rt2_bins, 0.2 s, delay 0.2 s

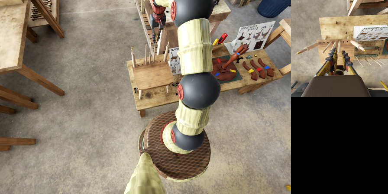R 723 -60 530, 0 1 -100, 0 -100 -1, 16. Base. Camera 35 178 1236, 35 -8 -93, -23 -97 0

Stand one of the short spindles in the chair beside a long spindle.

0 108 114 115 128 128 128 209 128 128 128
